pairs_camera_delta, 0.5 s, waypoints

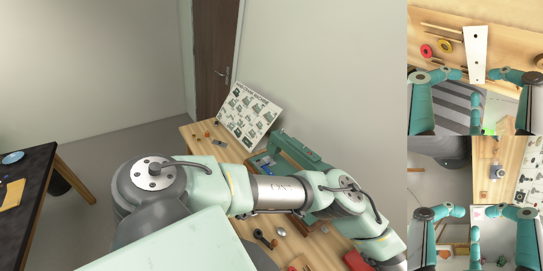R 402 415 -9, 1 76 65, 100 5 -7, 40, tips 0 -28 133, 24 14 133, -24 14 133. L 344 507 422, -27 66 70, 88 47 -10, 51, tips 0 34 135, 29 -17 135, -29 -17 134. Base. Head 65 41. Camera 708, 0 -76 -65

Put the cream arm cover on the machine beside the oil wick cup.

R: position x=+0 y=+0 z=+0 rotation rx=-0.1 ry=+0.0 rz=+0.0 grip=+1 thumb thumb_x=+0 thumb_y=+0 thumb_z=+0 index index_x=+0 index_y=-1 index_z=+0 middle middle_x=+0 middle_y=+0 middle_z=-1 | L: position x=-2 y=+20 z=+23 rotation rx=-1.1 ry=-1.4 rz=-2.6 grip=-14 thumb thumb_x=+0 thumb_y=-10 thumb_z=-2 index index_x=-6 index_y=+4 index_z=-2 middle middle_x=+6 middle_y=+3 middle_z=-2 | base forward=+0 left=+0 turn_left=+0.0
